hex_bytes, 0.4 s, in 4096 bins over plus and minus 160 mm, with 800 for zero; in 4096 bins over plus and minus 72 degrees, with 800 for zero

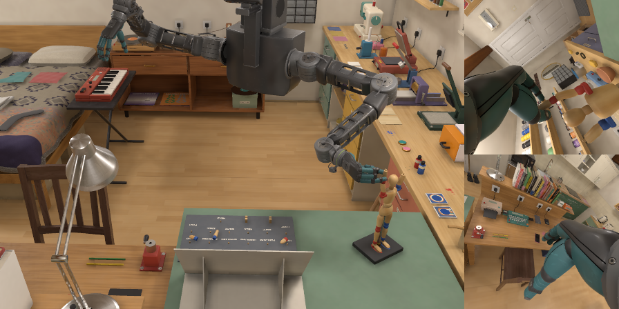R -482 576 1741, 0 100 0, -52 0 -85, 96, tips 15 -12 123, 21 106 124, 4 106 125, -13 107 122. L 507 826 1214, 98 0 -21, 21 -1 98, 12, tips 15 -28 125, 15 -66 126, 7 -43 69, -10 -41 63. Base. Camera 1186, 0 52 85, 100 0 0

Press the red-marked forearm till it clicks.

8008008008008008000008008008008008008008008008008008008007DA81E772800800800E327FF7ED7FF80480F7F48017F181E80080380D800800800
